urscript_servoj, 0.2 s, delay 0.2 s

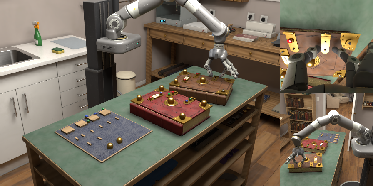R joints -21 54 -15 74 -2 62 -19, 719 149 968, 1 0 -100, 99 11 1, 36, tips 0 -30 176, 30 124 157, 0 29 179, -30 125 157. Torso joints 866. Base. Camera 1200 -1557 1616, -48 77 -42, 85 53 0
servoj([-0.3743, 0.9504, -0.2555, 1.2828, -0.0313, 1.0886, -0.3377])
rq_move(195)
set_thumb([0.000, -0.030, 0.176])
set_index([0.030, 0.124, 0.157])
set_middle([0.000, 0.029, 0.179])
set_ring([-0.030, 0.125, 0.157])
set_torso([0.866])
set_base([0.000, 0.000, 0.0000])

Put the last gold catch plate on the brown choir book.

servoj([-0.3117, 0.8363, -0.2714, 1.3927, -0.0761, 1.0972, -0.4360])
set_thumb([0.000, -0.031, 0.176])
set_index([0.030, 0.125, 0.157])
set_base([0.000, 0.000, -0.0001])
